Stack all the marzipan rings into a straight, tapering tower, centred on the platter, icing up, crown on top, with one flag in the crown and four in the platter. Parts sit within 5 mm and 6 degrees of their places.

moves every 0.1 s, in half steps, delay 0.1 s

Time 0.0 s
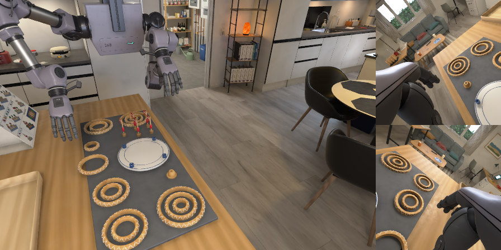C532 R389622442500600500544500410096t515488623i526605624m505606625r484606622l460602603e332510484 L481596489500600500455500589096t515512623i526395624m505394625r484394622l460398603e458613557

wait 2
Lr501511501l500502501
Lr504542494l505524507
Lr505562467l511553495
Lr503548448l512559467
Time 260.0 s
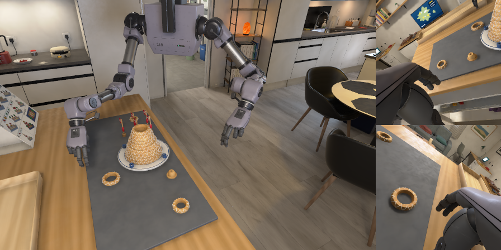C532 R400657440500600500522500402084t515497624i525596625m505597625r489540566l473538559e425608536 L558636445500600500566500575093t515507624i525399626m505399626r489460566l473462559e603603537

B514566476
B514563477
B512558479
B511551482
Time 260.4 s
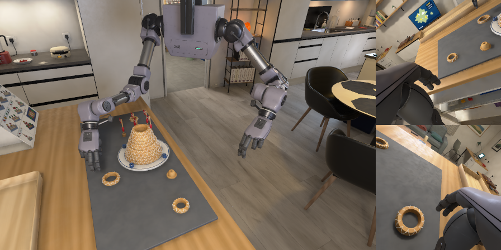C532 R414657433500600500515500401084t515497625i525596625m505597625r489540566l473538559e446608528 L572636428500600500571500570093t515507624i525399626m505399626r489460566l473462559e624603516

B509543484
B507535487
B505526490
B503517494
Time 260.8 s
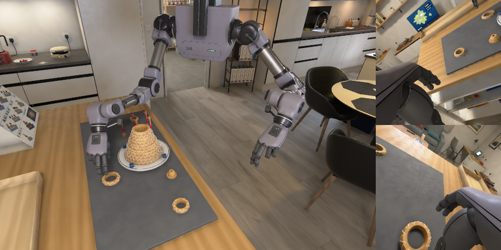C532 R422658429500600500511500401084t515497625i525596625m505597625r489540566l473538559e458608522 L580636417500600500574500568093t515507624i525399626m505399626r489460566l473462559e635603504

B502508497
hold
hold
hold
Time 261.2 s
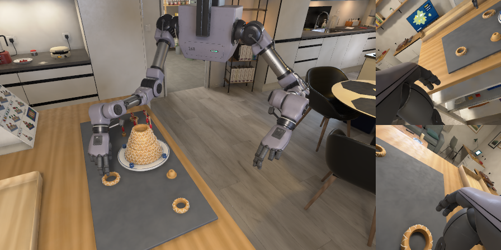C532 R422657429500600500511500401084t515497624i525596625m505597625r489540566l473538559e459608522 L580636416500600500574500567093t515507624i525399626m505399626r489460566l473462559e636603502

hold
hold
hold
R500516500
R500532500
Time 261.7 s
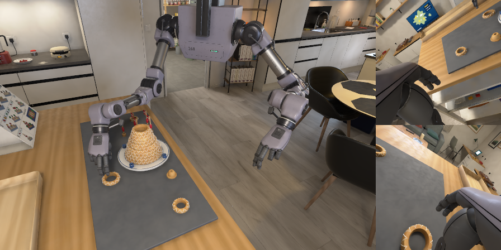C532 R423658429500600500511500401084t515497624i525596625m505597625r489540566l473538559e459608522 L580636416500600500574500567093t515507624i525399626m505399626r489460566l473462559e636603502

R500546502
R500552502
R500556502
R500552500
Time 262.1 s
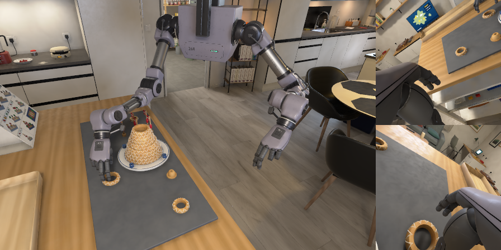C532 R423668429500600500511500401084t515497625i525596625m505597625r489540566l473538559e458607521 L580636416500600500574500567093t515507624i525399626m505399626r489460566l473462559e636603502

R500538500
R500526500
R500514500
hold
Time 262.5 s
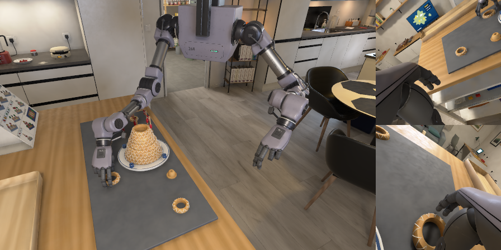C532 R423675429500600500511500401084t515497625i525596625m505597625r489540566l473538559e458606520 L580636416500600500574500567093t515507624i525399626m505399626r489460566l473462559e636603502

R500500500
hold
Rt500501500i500497500m500498500
Rt500505500i499494500m500495500
Ri499494500m500495500
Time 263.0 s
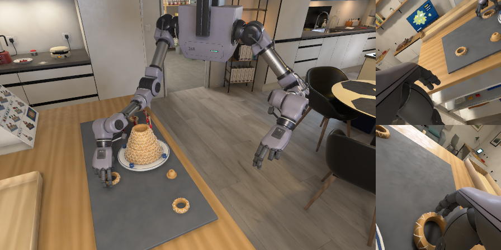C532 R423675429500600500511500401082t515498625i525594625m505596625r489540566l473538559e458606520 L580636416500600500574500567093t515507624i525399626m505399626r489460566l473462559e636603502

Rt500504500i499494500m500495500
Rt500504500i499494500m500495500
Rt500504500i499494500m500495500
Rt500499500i500499500m500495500
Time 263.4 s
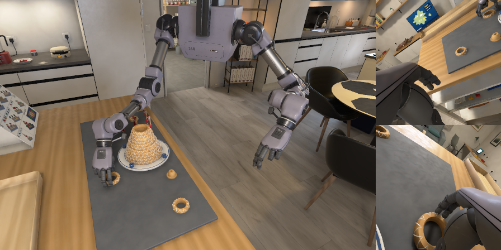C532 R423675429500600500511500401070t515503625i524587625m505589625r489540566l473538559e458606520 L580636416500600500574500567093t515507624i525399626m505399626r489460566l473462559e636603502

Rm500495500
Rm500495500
Rt500503500i500498500m500499500
Rt500509500i500496500m500499499r500500498l500500499
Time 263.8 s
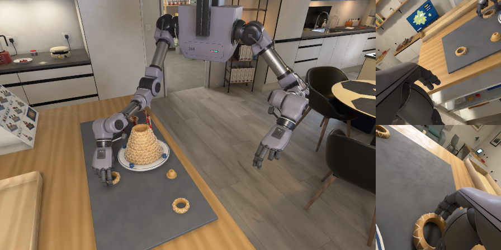C532 R423675429500600500511500401069t515501624i524587625m505584625r489540566l473538559e458606520 L580636416500600500574500567093t515507624i525399626m505399626r489460566l473462559e636603502

Rt500514500i500494500m500497499r500500497l500500497
Ri500494500m500495499r500500497
Rt501512500i499492500m500493499r500500497l500500498
Rt501512500m500492499r500500497l500500498
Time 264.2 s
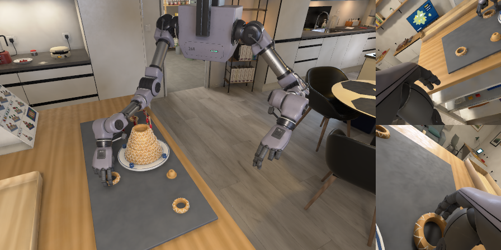C532 R423675429500600500511500401065t515505624i524585625m505585625r489540563l473538557e458606520 L580636416500600500574500567093t515507624i525399626m505399626r489460566l473462559e636603502

Ri499492500r500500497l500500498
Rm500494499r500500497l500500498
L496502499t500499500i500502500m500501500
R500492500r500501497l500501498 L475510492t500496500i500505500m500504500
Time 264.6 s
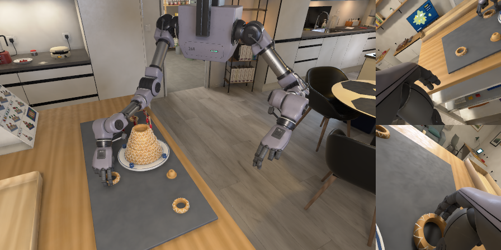C532 R423675429500600500511500401064t515505624i524584625m505584625r489540559l473538554e458606520 L580636416500600500574500567093t515507624i525400626m505399626r489460566l473462559e636604502

R500482500 L448518485t500496500
R498468500 L419528478500498500500t500496500i500504500m500504500
R500456502m500495500r500501499l500501498 L403534474t500496500i500504500m500504500
R507434512500496500500 L394536472500498500500t500496500m500504500
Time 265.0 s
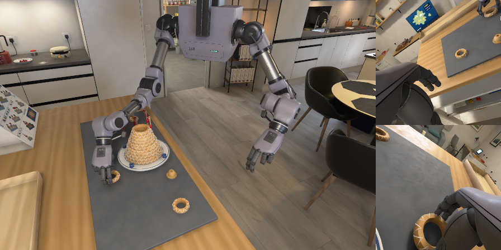C532 R423671429500600500511500401064t515505624i524584625m505583625r488541557l473539552e459608521 L568641413500600500574500568082t515502625i525406626m505404626r489460566l473462559e611618499

R517412525500488500500 L388538471500496500500t500499500i500500499m500501500
R528406544500480498500 L392538472t500495500i500503500m500503499r500500499l500500499
R541406559500474498500 L392538472499498498500t500499500i500501500m500502500r500500501l500500501
R549408570500470498500 L392538472499498498500t500497500i500503500m500502500r500500499l500501500
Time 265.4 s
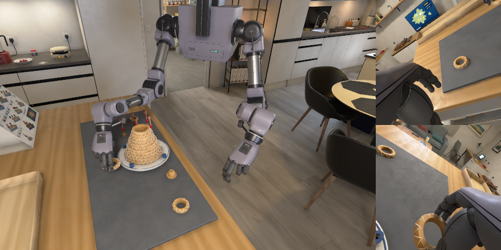C532 R427653436500600499520500402064t515505624i524584625m505584625r488542556l472539551e462614529 L545649406499600500572500569074t515497625i525409625m505408625r489460566l473462559e579622496

R550414574502468499500 L392538472498496500500t500501500i500499500m500500501r500500501l500500501
R555422579502466499500 L392538472m500499500
R558432584502468499500 L394540472498496500500
R561448589502470499500 L398538471
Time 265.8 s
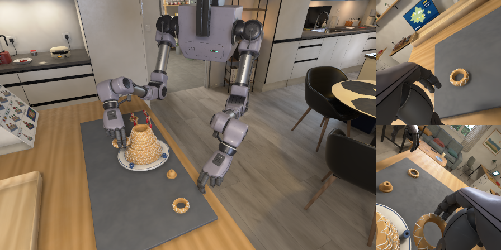C532 R438635452499600499542500409064t515505624i524584625m505584625r488542556l472539551e466619536 L522657401500600501571500570074t515498625i525409625m505408626r489460566l473462560e558617492

R560464591502472499500 L402536472
R555488579502478499500 L417530476498498501500
R543504562502486499500 L439524481m500501500
R526510535503492497500 L466516488
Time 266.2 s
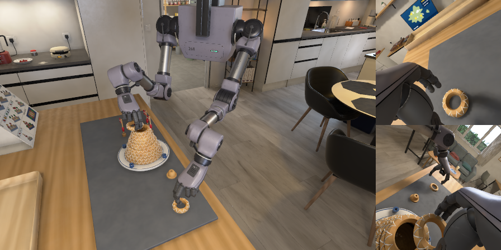C532 R449629469499600499557500418064t515505624i524584625m505584625r488542556l472539551e473624544 L502664396500600500570500571075t515498625i525408625m505408625r489460567l473462560e546608486

L491506494500498500500
R500500500500498498500t502513500r500501500l500501500 L500502498500498500500
R500500500
hold
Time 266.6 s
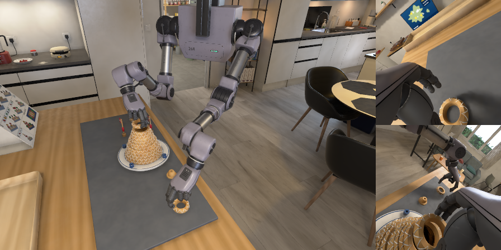C532 R452630472500600500559500419064t515505624i524584625m505584625r488543556l472540551e473624545 L500665395500600500570500572075t515498625i525408625m505408625r489460567l473462560e545606485

hold
hold
R500514500500500498500 L502514499
R502526500501500496500 L502528500
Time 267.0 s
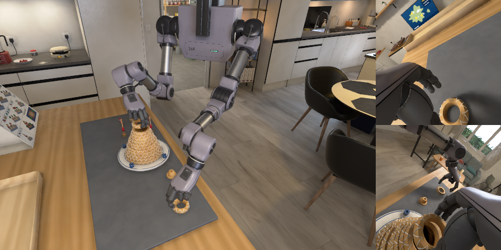C532 R452631472500600500559500419064t516505624i524584625m505584625r488543556l472540551e473625546 L500666394500600500570500572075t515498625i525408625m505408625r489460567l473462560e546606485

R502528500501500496500 L502538500
R500522500 L502540500
R500514500 L502536500
L500526502
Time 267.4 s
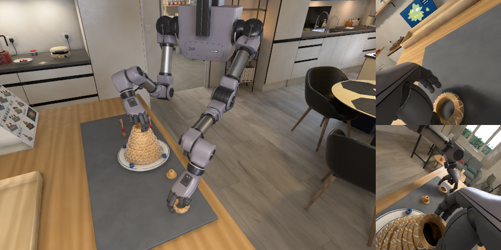C532 R452636472502600500559499419064t516505624i524584625m505584625r488543556l472540551e473625548 L500674395500600500570500572075t515498625i525408625m505408625r489460567l473462560e546605483

L500514500
hold
hold
hold
Rt500509500i500495500m500496499 Li500502500m500502500
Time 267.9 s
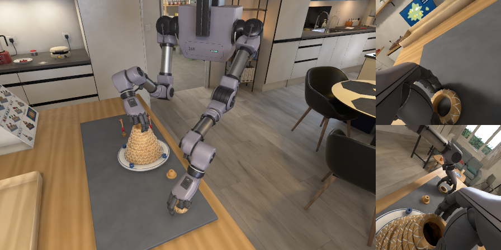C532 R452636472502600500559499419064t516505624i524584625m505584625r488543556l472540551e473625548 L500675395500600500570500572075t515498625i525408625m505408625r489460567l473462560e546605483

Rt500503500i500498500m500499500 Lt500497500i500505500m500505500
R500500500t500499500i500501500m500501500 Li500505500m500505500
Lt500497500i500505500m500505500
Ri500501500m500501500 Lt500497500i500505500m500505500
Rt500499500i500501500m500501500 Lt500497500i500505500m500505500
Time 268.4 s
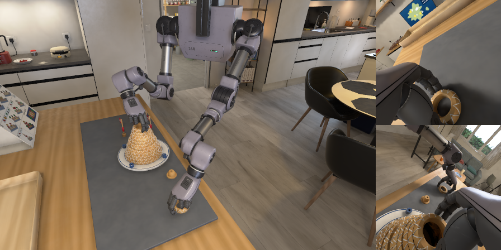C532 R452636472502600500559499419068t515502624i524585625m505585625r488543556l472540551e473625548 L500675395500600500570500572065t515495625i524415625m505415625r489460567l473462560e546605483

Rt500498500i500503500m500503500 Lt500497500i500505500m500505500
Rt500494500i501509500m500509500r500499503l500499502 Lt500497500i500505500m500505500
Rt500493500i501509500m500510500r500499505l500499504 Lt500501500i500501500m500501500
Rt500496500r500499505l500499504 Lt500496500i500501500m500501500r500500499l500500499
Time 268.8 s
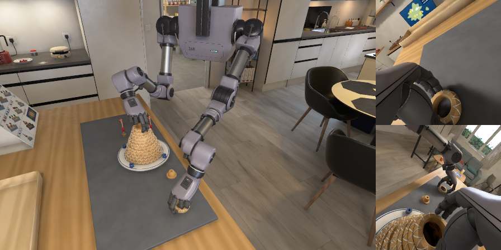C532 R452636472502600500559499419079t515498624i525592626m505592626r488542558l472540552e473625549 L500675395500600500570500572059t515494625i524419625m505420626r489460567l473462560e546605483

Rt500501500r500499505l500499505 Lt500490500i500503500m500503499r500500497l500500497
Rr500499504l500499504 Lt501487500i500505500m500505499
Rr500499504l500499503 Lt501489500r500500497l500500497
Rl500499502 Lt501489499i500507499m500506499r500500497
